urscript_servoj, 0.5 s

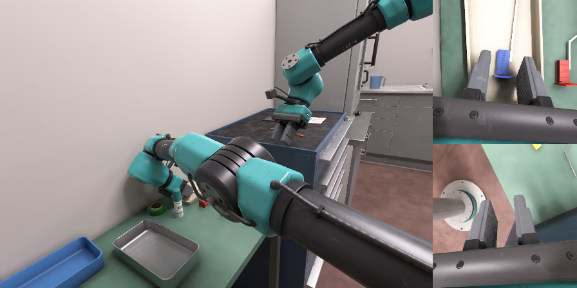R joints -14 34 94 23 51 -87, 614 -70 227, -1 61 -79, 100 -5 -5, 24. L joints 0 79 24 25 74 90, 865 136 31, 8 -70 -71, -99 -13 1, 34. Camera 243 450 430, 76 -57 -32, -62 -79 -6
servoj([-0.2417, 0.5957, 1.6344, 0.3947, 0.8851, -1.5106]) # right
rq_move(190) # right
servoj([0.0068, 1.3734, 0.4243, 0.4435, 1.2852, 1.5708]) # left
rq_move(163) # left

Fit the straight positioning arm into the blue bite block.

servoj([-0.0061, 1.3309, 0.4415, 0.4398, 1.3028, 1.5940]) # left
